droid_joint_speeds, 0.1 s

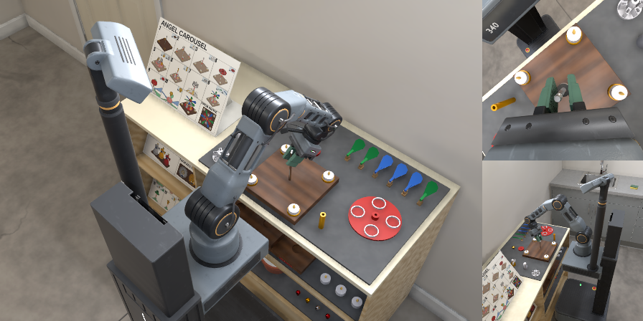R joints 3 34 100 14 80 18, 430 27 141, -53 27 -80, 46 89 -1, 20. Torso joints 496. Base. Camera -457 -639 1421, 46 46 -76, 69 -72 -2

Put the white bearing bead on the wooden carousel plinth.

[0.00, 0.35, 0.00, 0.02, -0.34, -0.09, 0.83, 0.000, 0.000, 0.000, 0.00]
